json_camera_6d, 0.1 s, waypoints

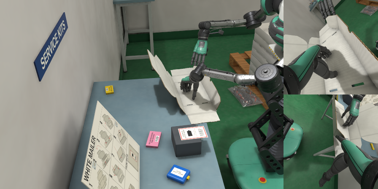R 377 -197 1946, 12 74 66, -34 65 -68, 96, tips 17 -31 114, 26 143 97, 5 153 102, -17 144 99, -38 123 85. L 269 -5 1721, -1 84 54, 21 53 -82, 64, tips 14 -8 124, 20 -90 125, 4 -85 125, -13 -87 121, -28 -89 109. Base. Camera 1830, -7 -83 -55
{"right": {"position": [0.377, -0.197, 1.946], "rotation": [0.934, 0.145, -0.327, -0.339, 0.653, -0.677], "gripper": 0.096, "thumb": [0.017, -0.031, 0.114], "index": [0.026, 0.143, 0.097], "middle": [0.005, 0.153, 0.102], "ring": [-0.017, 0.144, 0.099], "little": [-0.038, 0.123, 0.085]}, "left": {"position": [0.269, -0.005, 1.721], "rotation": [0.978, -0.103, 0.182, 0.209, 0.531, -0.821], "gripper": 0.064, "thumb": [0.014, -0.008, 0.124], "index": [0.020, -0.090, 0.125], "middle": [0.004, -0.085, 0.125], "ring": [-0.013, -0.087, 0.121], "little": [-0.028, -0.089, 0.109]}, "base": [0.000, 0.000, 0.000]}

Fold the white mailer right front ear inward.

{"right": {"position": [0.346, -0.198, 1.933], "rotation": [0.960, 0.103, -0.261, -0.258, 0.687, -0.679], "gripper": 0.096, "thumb": [0.017, -0.031, 0.114], "index": [0.026, 0.143, 0.098], "middle": [0.004, 0.153, 0.102], "ring": [-0.021, 0.147, 0.093], "little": [-0.038, 0.123, 0.085]}, "left": {"position": [0.271, 0.007, 1.726], "rotation": [0.977, -0.112, 0.184, 0.215, 0.520, -0.827], "gripper": 0.060, "thumb": [0.015, -0.011, 0.124], "index": [0.021, -0.087, 0.126], "middle": [0.004, -0.086, 0.126], "ring": [-0.013, -0.087, 0.121], "little": [-0.028, -0.089, 0.109]}, "base": [0.000, 0.000, 0.000]}
